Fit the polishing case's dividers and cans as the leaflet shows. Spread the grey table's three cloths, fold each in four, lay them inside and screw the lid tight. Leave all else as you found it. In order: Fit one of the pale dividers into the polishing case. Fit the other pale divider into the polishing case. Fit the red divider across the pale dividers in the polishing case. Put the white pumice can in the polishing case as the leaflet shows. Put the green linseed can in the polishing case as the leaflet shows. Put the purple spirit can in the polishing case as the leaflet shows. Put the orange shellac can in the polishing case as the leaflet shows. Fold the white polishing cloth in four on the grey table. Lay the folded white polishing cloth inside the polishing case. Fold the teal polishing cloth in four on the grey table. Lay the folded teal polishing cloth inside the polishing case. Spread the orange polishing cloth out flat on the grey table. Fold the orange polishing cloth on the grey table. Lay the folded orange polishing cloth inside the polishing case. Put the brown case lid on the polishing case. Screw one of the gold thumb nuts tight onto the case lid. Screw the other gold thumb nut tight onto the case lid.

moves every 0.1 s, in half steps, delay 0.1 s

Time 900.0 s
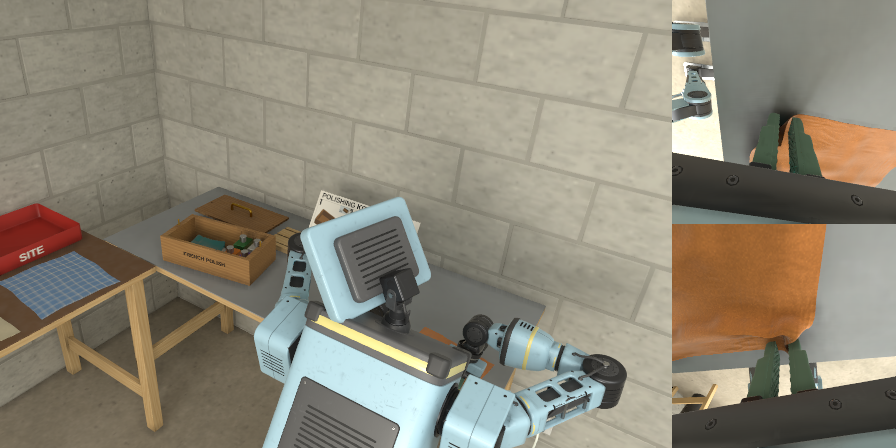C528 R597780525477597489584514447011e671722484 L557780559517598508562483576012e488716603

R500498500500502500500 L500496500
R500492500502504498507 L500490500500500502508
R498482498502504496500 L498482500498500502500
R498468498500508496503 L500470498496500502503
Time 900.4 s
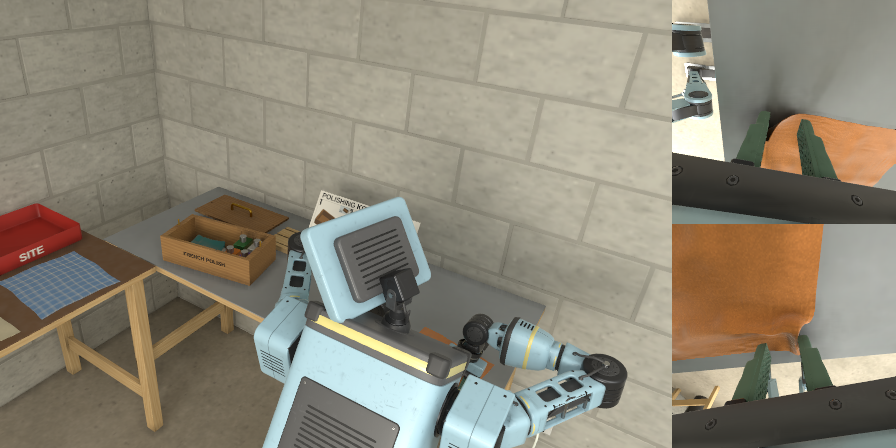C528 R597778525478597490583513446030e671721484 L557778559516598508562484576031e488715603

R498458500500514494500 L500458498496500504500
R502452504502518490503e494458500 L502452500496500504503e496468494
R504450504504522488500e492450498 L506448502494500504500
R502450506504526488500 L508450502494500506500
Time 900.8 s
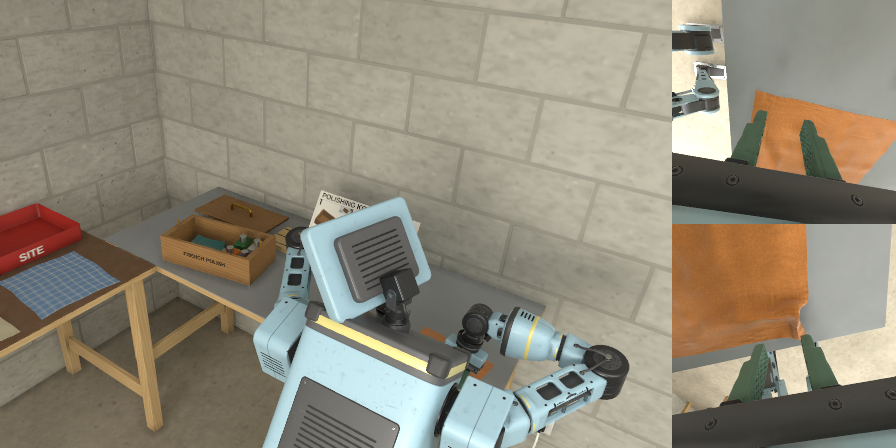C528 R597767526485599496574508433036e669712484 L558766559513599504563489577037e487709601

R504454508504526490500 L510454502494500506500
R504462508504522492503 L508464504494500504503
R502474506502516494500 L506474504
R502484504500508496500 L504484502
